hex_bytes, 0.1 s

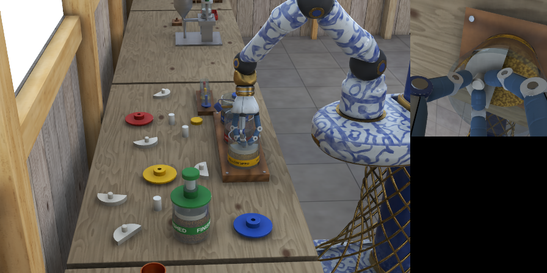R 130 856 1574, 1 95 -32, 27 30 91, 16, tips 0 -17 145, 14 8 146, -13 8 146. Base. Camera 1749, 0 47 88, 100 0 0

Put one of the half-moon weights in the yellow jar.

7F78057F2800800800DDD8007F981081480680D7EC80780D800800800
